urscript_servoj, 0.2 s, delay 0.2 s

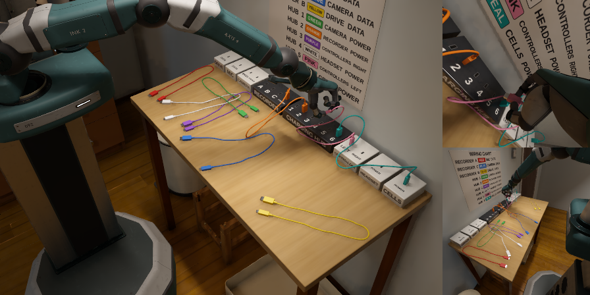R joints -63 73 55 7 -31, 421 688 106, 36 3 -93, 6 100 6, 5, tips 18 33 106, 18 61 107, 7 45 62. Torso joints 699. Base. Camera 1049 -89 897, -61 40 -68, 58 81 -5
servoj([-1.0930, 1.2707, 0.9580, 0.1308, -0.5344])
rq_move(243)
set_thumb([0.018, 0.033, 0.106])
set_index([0.018, 0.061, 0.107])
set_middle([0.007, 0.045, 0.062])
set_torso([0.699])
set_base([0.000, 0.000, 0.0000])

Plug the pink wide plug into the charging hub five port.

servoj([-1.1013, 1.4891, 0.6197, 0.2693, -0.6578])
rq_move(255)
set_thumb([0.019, 0.042, 0.102])
set_index([0.020, 0.052, 0.102])
set_middle([0.006, 0.045, 0.063])
set_base([0.000, 0.000, 0.0002])
